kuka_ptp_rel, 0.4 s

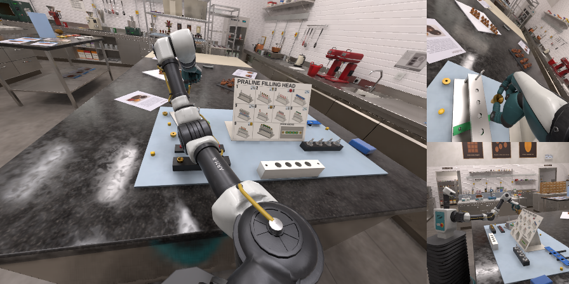R joints 82 34 61 -14 -102 27, 548 -615 206, 3 -7 -100, 42 -90 8, 11, tips 16 27 106, 18 61 108, 6 45 62, -10 43 56, -22 41 51. Torso joints 236. Base. Head -58 34. Camera 106 -80 444, 35 -70 -62, -84 -53 11

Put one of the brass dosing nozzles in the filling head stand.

PTP_REL {A1 2.60, A2 -0.88, A3 -9.85, A4 -1.36, A5 7.60, A6 1.26}
GRIP(0.0)
